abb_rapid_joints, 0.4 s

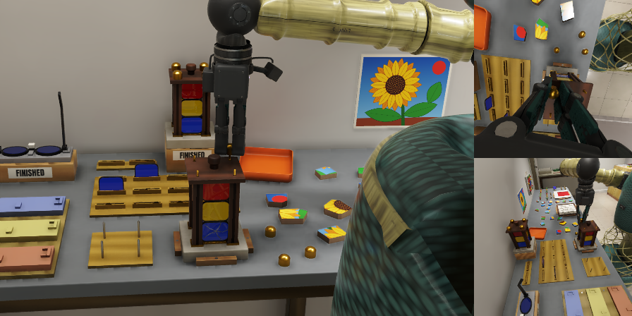R joints 104 11 96 102 106 96 -165, 585 194 987, -1 0 -100, -98 22 1, 16. Torso joints 482. Base. Camera -481 383 1426, 90 -17 -40, -17 -98 3
MoveAbsJ [104.1,10.8,96.5,101.6,105.8,95.9,-165.1], vmax, fine, tool0;
g_MoveTo 16.4;
Set_torso [482.2];
Set_base [0.0,0.0,0.0];

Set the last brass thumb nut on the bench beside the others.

MoveAbsJ [106.2,15.4,96.6,108.1,108.6,95.2,-145.9], vmax, fine, tool0;
g_MoveTo 7.6;
Set_torso [481.2];
Set_base [0.1,0.0,0.0];
